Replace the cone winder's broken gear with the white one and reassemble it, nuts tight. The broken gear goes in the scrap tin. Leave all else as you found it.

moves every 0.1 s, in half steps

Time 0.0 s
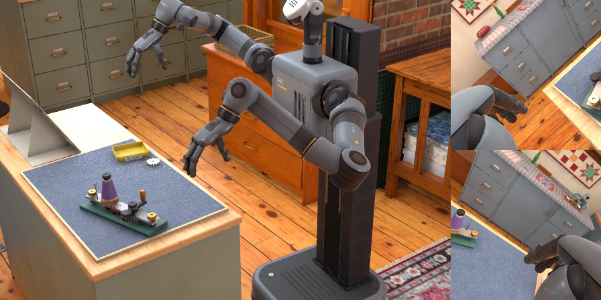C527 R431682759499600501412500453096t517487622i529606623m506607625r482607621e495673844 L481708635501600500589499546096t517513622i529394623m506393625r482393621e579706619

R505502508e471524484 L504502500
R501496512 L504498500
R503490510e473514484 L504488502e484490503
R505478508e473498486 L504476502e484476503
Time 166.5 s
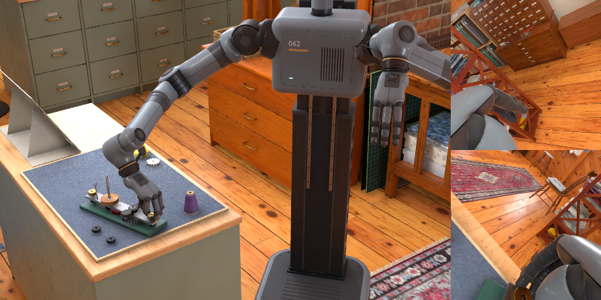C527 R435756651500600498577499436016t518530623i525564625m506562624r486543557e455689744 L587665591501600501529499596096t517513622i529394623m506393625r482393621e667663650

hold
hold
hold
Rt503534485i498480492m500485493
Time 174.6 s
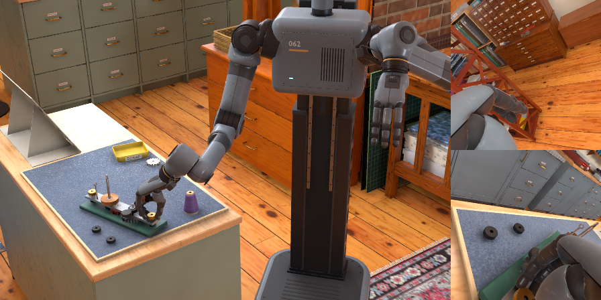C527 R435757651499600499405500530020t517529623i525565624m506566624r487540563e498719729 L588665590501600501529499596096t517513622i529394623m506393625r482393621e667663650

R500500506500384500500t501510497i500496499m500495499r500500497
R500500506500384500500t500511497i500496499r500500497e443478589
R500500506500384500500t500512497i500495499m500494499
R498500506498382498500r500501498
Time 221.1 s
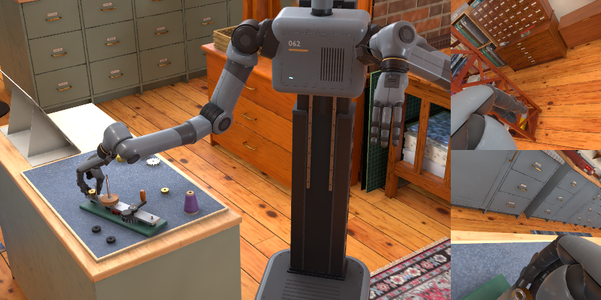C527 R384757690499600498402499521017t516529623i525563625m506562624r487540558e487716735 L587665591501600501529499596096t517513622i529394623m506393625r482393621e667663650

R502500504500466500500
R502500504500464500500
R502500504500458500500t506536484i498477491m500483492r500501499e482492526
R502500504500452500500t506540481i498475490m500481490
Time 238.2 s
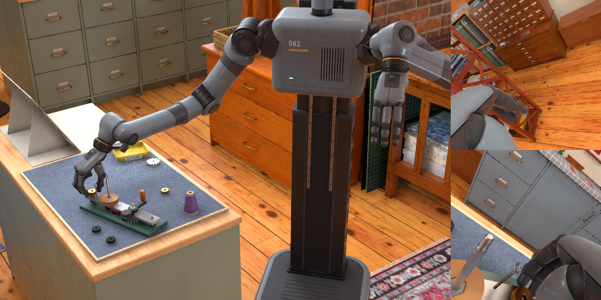C527 R384756689500600498408499460025t517526624i525568624m506567624r487541558e480711756 L587665591501600501529499596096t517513622i529394623m506393625r482393621e667663650

R502502498502610500500t500501500i500497501
R502502498502604500500t500501500i500496500m500497500
R502500498502566502500t501504499i500499499m500499499
R504502500502524502500t501510498i500499499m500497498r500500499
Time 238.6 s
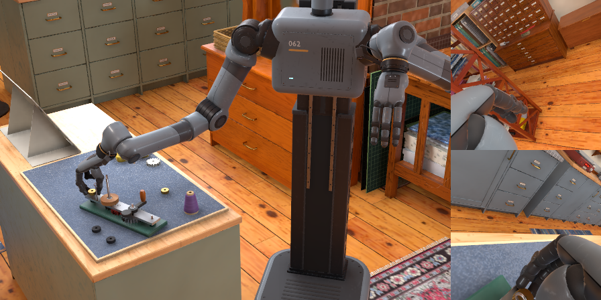C527 R383756689499600498404500528022t517526624i525565624m506566625r487540566e484715738 L587665591501600501529499596096t517513622i529394623m506393625r482393621e667663650

Rt501514497i500497499m500495498r500500497
R502500504500496500500t501509498i500498499m500496498
R502500504500460500500t500506499i500499500r500500497
R502502504500416500500t500507498m500495498r500500497
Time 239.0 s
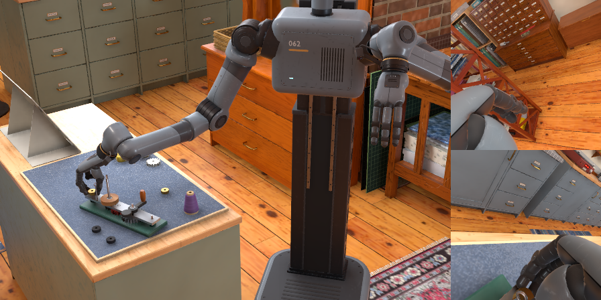C527 R384756689499600498402500518020t517529624i525565624m506566624r487540563e484715740 L587665591501600501529499596096t517513622i529394623m506393625r482393621e667663650

R502500504500396500500t500509497i500498499e472478574
R500500504500392500500t500510497i500497499m500494498r500500497
R500502504498390500500t500511497r500500497
R500500504498392500500
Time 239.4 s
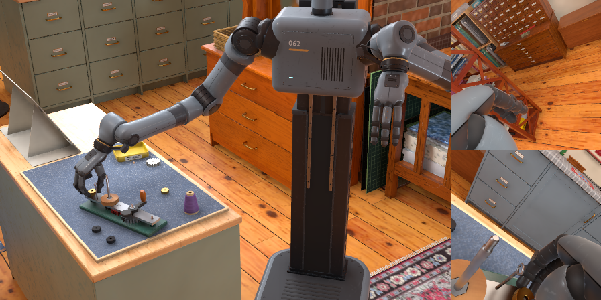C527 R384756689499600500419499441019t518529623i525564624m506565624r487540560e478708759 L587665591501600501529499596096t517513622i529394623m506393625r482393621e667663650

R500502504498394498500r500501498
R498502504498398498500r500501498e425442470
R498498502496432498500
R498498502496472500500t499510498m500496499r500501499
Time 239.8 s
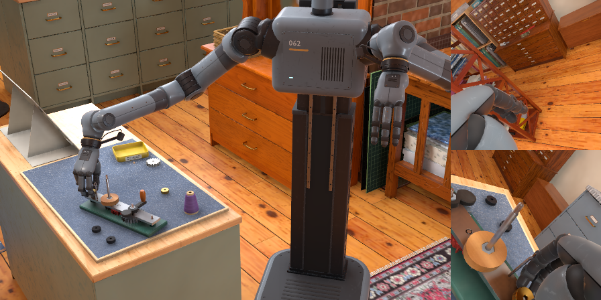C527 R384756689499600500471499404019t518529623i525565624m506565624r487541558e465697761 L587665591501600501529499596096t517513622i529394623m506393625r482393621e667663650

Rt499504499i500499500m500498500
R500500500500502500500t499500500i500501500m500501500r500500501
R500502500500534498500t500499500i500501500m500501500r500499501
R500502500500574498500t500499500i500502500m500502500
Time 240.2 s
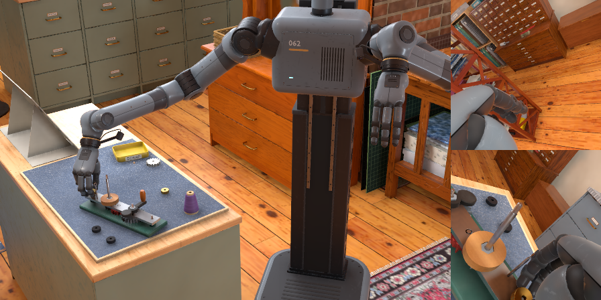C527 R384755689500600499466499406022t518527624i525566624m506565624r487541558e466698762 L587665591501600501529499596096t517513622i529394623m506393625r482393621e667663651

R504502500500594500500m500502500
R504500498500600502500e553560458
R504498496500604502500
R504500496500608502500i500499500
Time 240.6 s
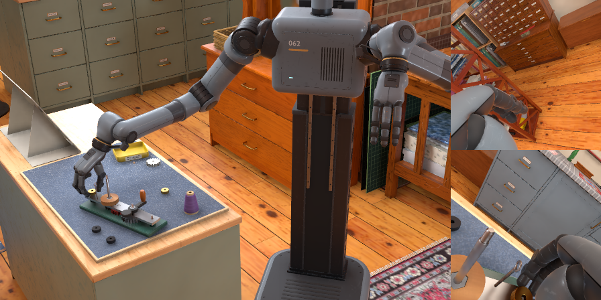C527 R384756689500600499412500453024t518527624i525567624m506567624r487541558e478709759 L587665591501600501529499596096t517513622i529394623m506393625r482393621e667663650

R502502498500608502500
R502502500502608502500
R502500500502584502500t500500499i500499500
R502500500502542502500
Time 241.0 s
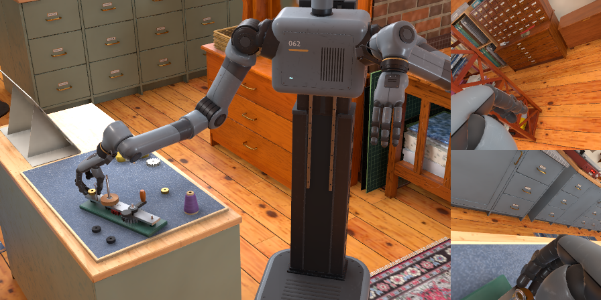C527 R383756689499600498403500525024t518527623i525566624m506567624r487541558e483714740 L587665591501600501529499596096t517513622i529394623m506393625r482393621e667663650

Rr500500501
hold
hold
hold
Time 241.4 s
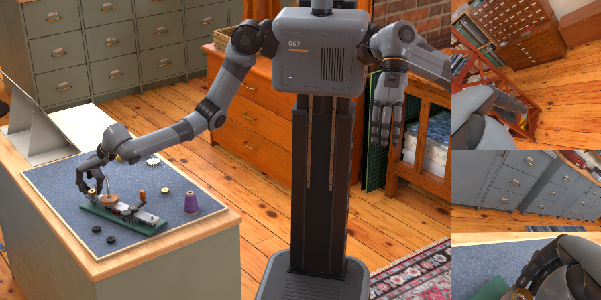C527 R383756689499600499405499530024t518526623i525566624m506567624r487541559e483714738 L587665591501600501529499596096t517513622i529394623m506393625r482393621e667663650

Rt499501501i500500501m500498501r500499508
Rt499503501i500498501m500497501
Rm500497500
Rt500503499i500499499
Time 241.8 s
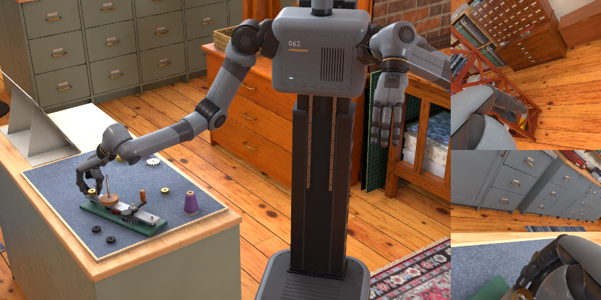C527 R383756689499600499405499530021t517527624i525565625m506565625r487540566e483714738 L587665591501600501529499596096t517513622i529394623m506393625r482393621e667663650

Rt501507498i500497499m500496498r500501498
Rt501512496i500495498m500495497r500500497
R502500502500492500500t501512497
R502500504500454498500t501512497i500494499m500494498r500500497e488494527
R502500504498414498500r500500497
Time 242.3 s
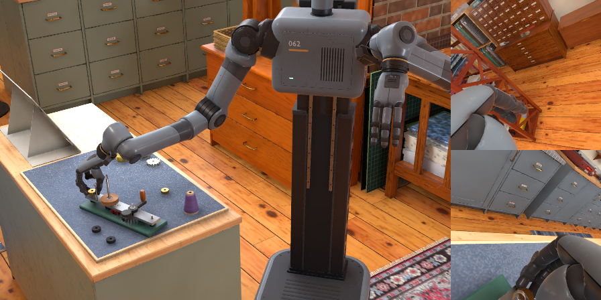C527 R384756689500600499401500515019t517529623i525564624m506565624r487540563e483714743 L587665590501600501529499596096t517513622i529394623m506393625r482393621e667663650

R502502506498396500500
R502502506498392500500r500500497
R502502506498392500500
R502502506498392500500
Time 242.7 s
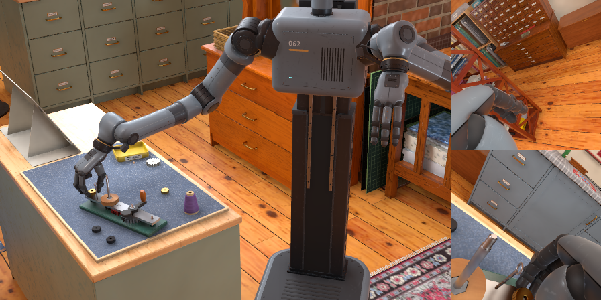C527 R384756689499600499420499440019t518529623i525564625m506564624r487540560e477707761 L587665591501600501529499596096t517513622i529394623m506393625r482393621e667663650

R500502506500396498500t500512497r500501498
R500502506500404498500
R500500504498434500500
Rt500510498i500495499m500496499r500501499
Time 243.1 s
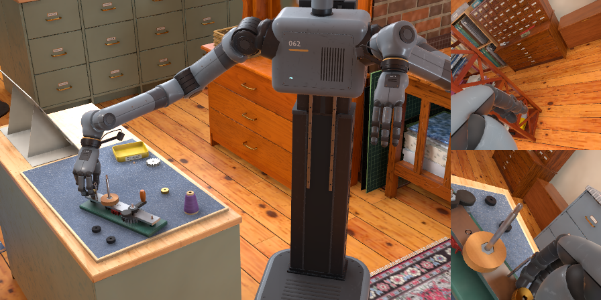C527 R384755689499600499474499403019t518528623i525564625m506564624r487541558e464695763 L587665591501600501529499596096t517513622i529394623m506393625r482393621e667663650

R500500502498494498500t500504499i500498499m500498499
R500502502498502498500t500500499i500501500m500501500r500500501
R502504502500536500500t500499500m500501500r500499501e520530480
R502502502502576500500t500499500i500502500m500502500e549554486
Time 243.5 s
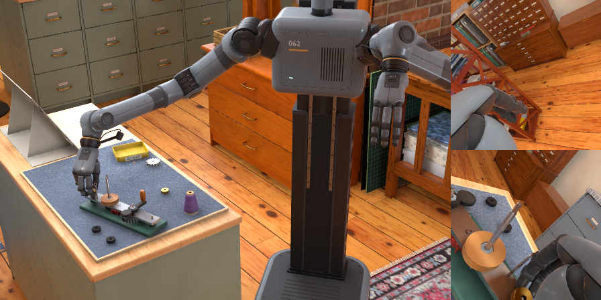C527 R384755689499600499472498404021t518527623i525565625m506564624r487542558e467698762 L587665591501600501529499596096t517513622i529394623m506393625r482393621e667663650

R504500500500600500500t500498500i500502500m500503500
R504500500500606500500i500502500
R504500498500608502500
R502502498502608502500t499501500i500498499m500499500r500499504
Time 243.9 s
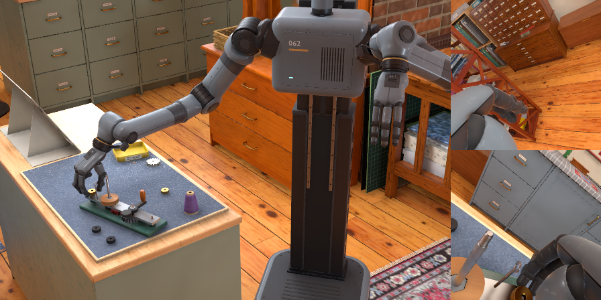C527 R384756689500600498410499457026t518525623i525568625m506567624r487541558e480710757 L587665591501600501529499596096t517513622i529394623m506393625r482393621e667663650

R502502498502608502500t499500500i500498499m500500501r500499508
R502500498502608502500t500505499i500497499m500498499r500500507
R502500500502576502500t500502500i500498500m500497500
R504500500502532502500i500501500m500498499
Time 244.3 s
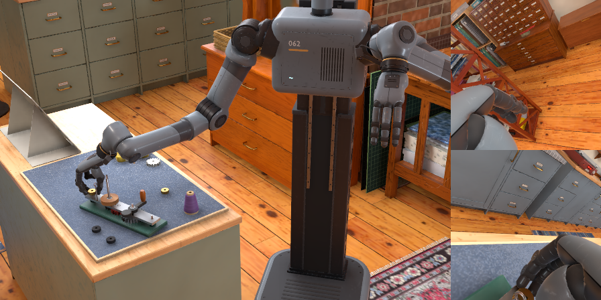C527 R383756689499600498404500527022t517527623i525565624m506566624r487540566e484715738 L587665590501600501529499596096t517513622i529394623m506393625r482393621e667663650

Rt500505499i500499500m500497499r500500499
Rt501510498i500497499m500495498r500500497
R502502504500468498500
R502502502500424498500m500495499r500500497
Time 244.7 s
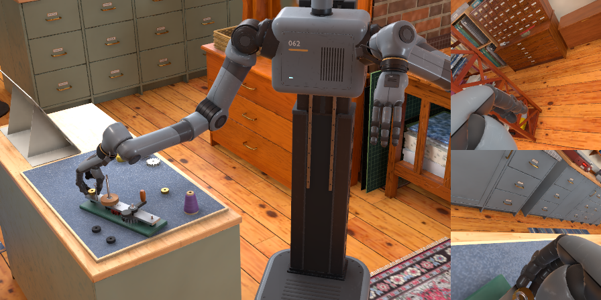C527 R384756689500600499402500521019t518529623i525565624m506565624r487540564e484715740 L587665591501600501529499596096t517513622i529394623m506393625r482393621e667663651

R502500504498398500500t500506499m500496499r500500497
R502500504498392500500t500508498i500497500m500495499
R502502504498392500500t500509497i500496499r500500497
R502502504498392500500t500510497i500495499
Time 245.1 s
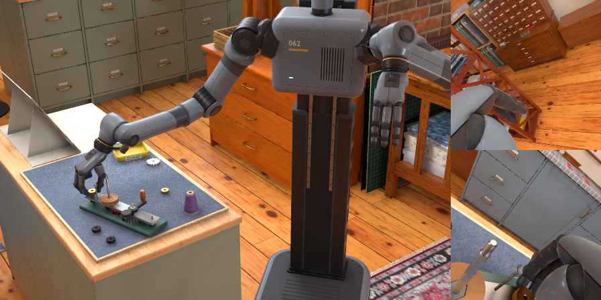C527 R384756689499600500416499445019t518529623i525565624m506565624r487540561e479709758 L587665591501600501529499596096t517513622i529394623m506393625r482393621e667663650

R500502504498392498500m500495498r500501497
R500502504498396498500t500511498m500494498
R500500504496424498500r500501498
R500500502496466498500r500501499
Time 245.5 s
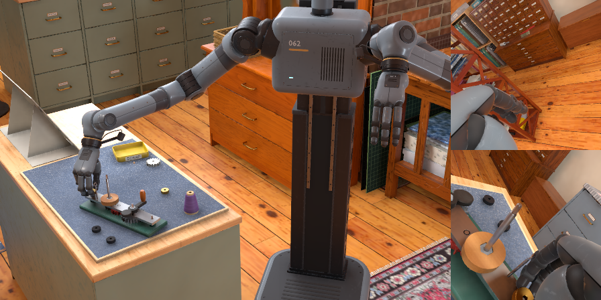C527 R384755689499600499473499404019t518529623i525564624m506564624r487541558e465697761 L587665591501600501529499596096t517513622i529394623m506393625r482393621e667663650

Rt500505499i500498500m500498500
Rt500500499i500501500m500501500r500500501
R502502502500526500500t500499500i500501500m500501500r500499501
R502504502502566500500t500499500i500502500m500502500
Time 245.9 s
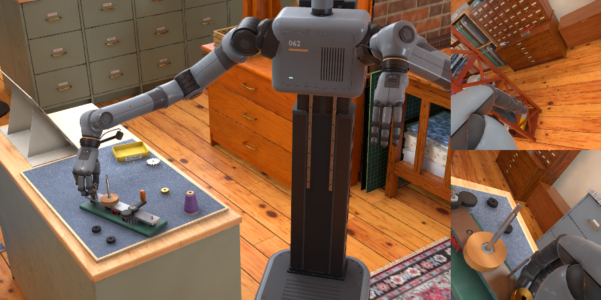C527 R384755689500600499474498404021t518527623i525565624m506565624r487542558e466697762 L587665591501600501529499596096t517513622i529394623m506393625r482393621e667663650

R504502500500592500500m500502500e545548490
R504500500498604500500
R502498498500606502500
R502500498502608502500
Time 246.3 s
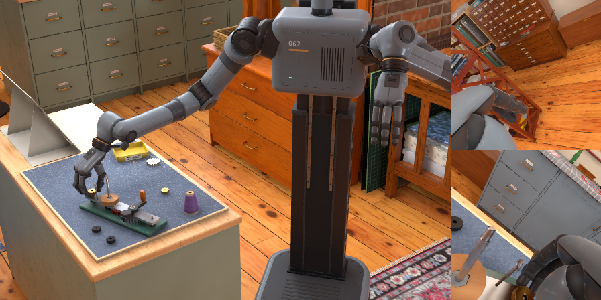C527 R384756689500600498413500451024t518527623i525567624m506567624r487541558e478709759 L587665591501600501529499596096t517513622i529394623m506393625r482393621e667663650

R502500498502610502500t499500500i500501500r500499509
R502502498502608502500t499505499i500498500m500498500r500499508
R502500498502586502500t500510498i500496499m500496499r500500504
R502500500502544500500t501514497i500494499m500494498r500500497
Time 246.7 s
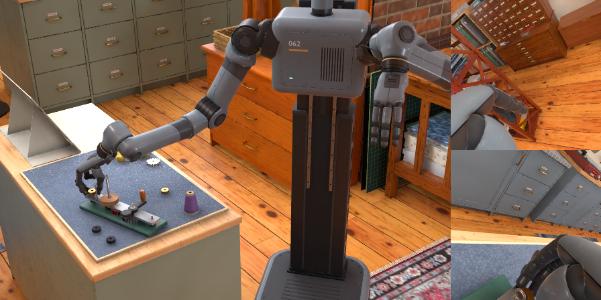C527 R384756689500600498403500524021t517528623i525565624m506566624r487540565e483714740 L587665591501600501529499596096t517513622i529394623m506393625r482393621e667663650

Rt501512497r500500497
R502500504500502500500i500496499m500493498r500500497
R502500504500480500500r500500497
R502502504500438500500
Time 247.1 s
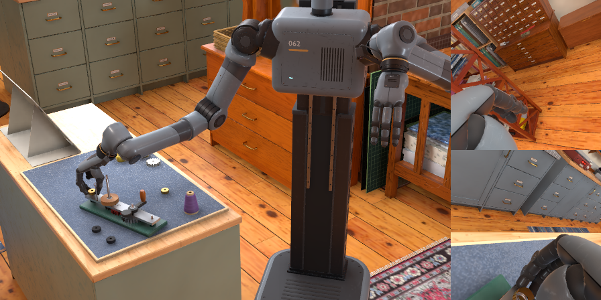C527 R384756689500600498403500524019t517529623i525564624m506565624r487540561e483714740 L587665591501600501529499596096t517513622i529394623m506393625r482393621e667663650

R502502504500404500500r500500497
R502500504498392500500e466470575
R502502504498392500500
R500502504498392500500r500501499
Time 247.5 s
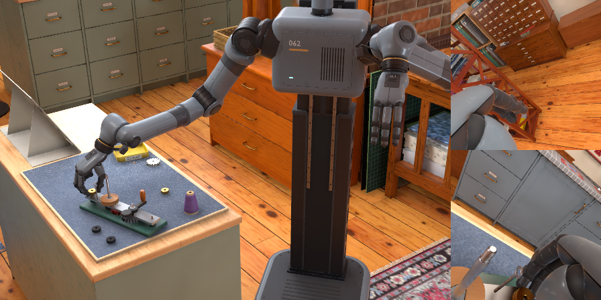C527 R384756689499600499413499450019t517529623i525564624m506565624r487540558e478709759 L587665591501600501529499596096t517513622i529394623m506393625r482393621e667663650

R500502504498392498500
R500502504498394498500e423436488
R500500504498412500500t500512497r500501499
R500500502496454500500
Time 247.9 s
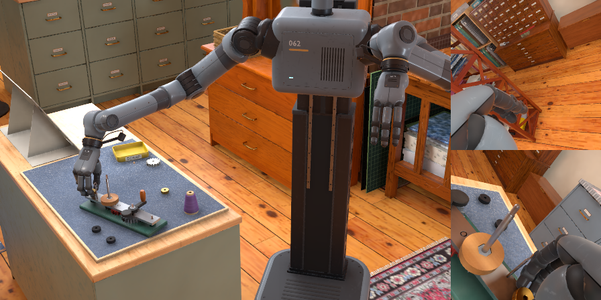C527 R384755689499600500470499404019t518529623i525564624m506565624r487541557e465696763 L587665591501600501529499596096t517513622i529394623m506393625r482393621e667663650

R500500500498486498500t500507499i500498500m500497499
R500500500t500501500i500499500m500499500r500500501
R500502500500516500500t500499500i500501500m500501500r500499501
R502504500500554500500t500499500i500502500m500502500
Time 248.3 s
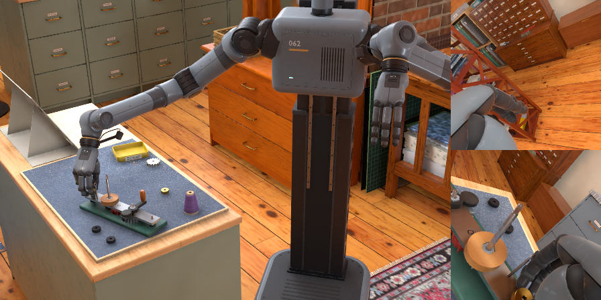C527 R384755689499600499472499404021t518527624i525565624m506565624r487542558e465696762 L587665591501600501529499596096t517513622i529394623m506393625r482393621e667663650

R504502500500584500500t500499500m500503500
R504500500498598500500i500502500e548556474
R504498498498602502500t500500499
R504500498500606502500m500501500
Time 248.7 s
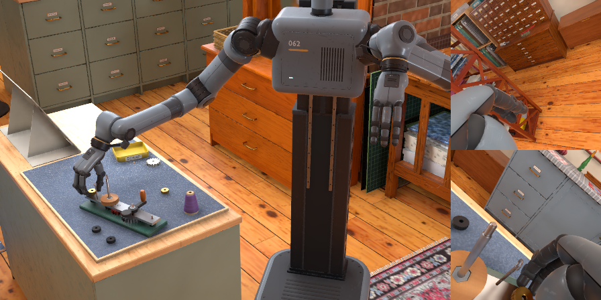C527 R384755689500600498417499444024t518526624i525567624m506567624r487541558e476706762 L587665591501600501529499596096t517513622i529394623m506393625r482393621e667663650

R502502498502608500500m500501500r500500502
R502502498502608500500
R502502498502602502500t499499500r500499504
R502500500502564502500
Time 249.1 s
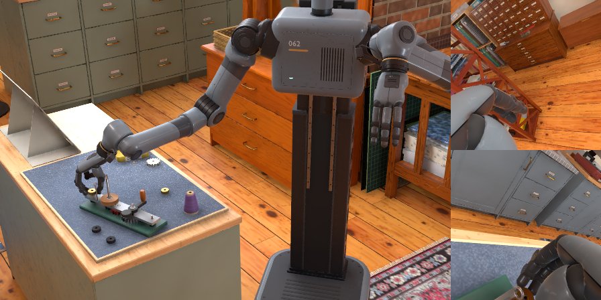C527 R383756689500600498402500521025t518526623i525567624m506568625r487541560e482714742 L587665591501600501529499596096t517513622i529394623m506393625r482393621e667663650

R504500502502522500500t499499501i500501500r500499504
Rr500500503
Rr500500503
Rr500500502
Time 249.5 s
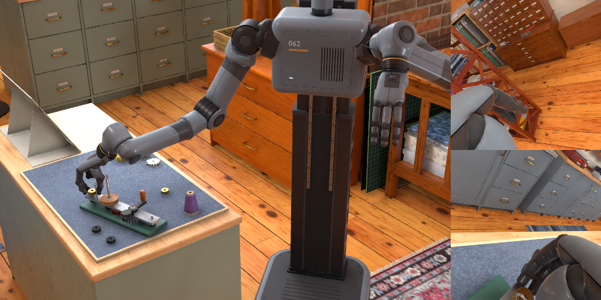C527 R384756689500600498405500530027t517525624i525568624m506568625r487540564e482714740 L587665591501600501529499596096t517513622i529394623m506393625r482393621e667663650

Rr500500502
Rt500505500i500497500m500496500r500500502
hold
Ri500497500m500496500
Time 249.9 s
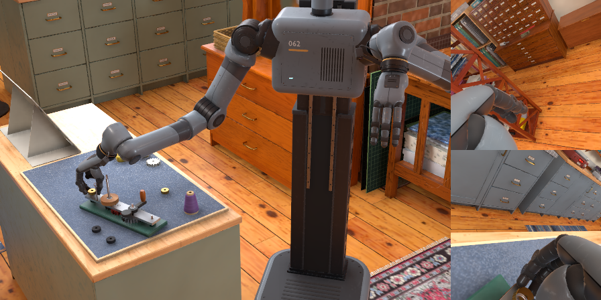C527 R384756689500600499405500530022t517528624i525566624m506567625r487540567e482714740 L587665591501600501529499596096t517513622i529394623m506393625r482393621e667663650

Rt500502499i500501500m500499499
Rt501506498i500499500m500498499r500501498
Rt501510497i500497499m500496498r500500497
R502502502500476500500t501511497m500495498
R500502504500432500500i500496499m500494498r500500497e488490549
